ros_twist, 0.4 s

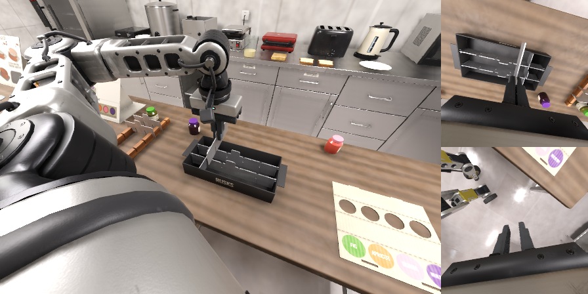R 301 -300 1062, 0 0 -100, 96 -30 0, 19. L 326 327 1042, 9 5 -99, -43 90 0, 1. Base. Head 48 44. Camera 95 61 1335, 48 53 -69, 74 -67 0

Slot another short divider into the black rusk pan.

right_twist: {linear: {x: 0.000, y: 0.000, z: 0.000}, angular: {x: 0.00, y: 0.00, z: 0.00}}
right_gripper: {position: 0.019}
left_twist: {linear: {x: 0.026, y: 0.006, z: -0.015}, angular: {x: 0.00, y: 0.00, z: 0.00}}
left_gripper: {position: 0.000}
cmd_vel: {linear: {x: 0.000, y: 0.000}, angular: {z: 0.000}}
head: {pan: 0.00, tilt: 0.00}
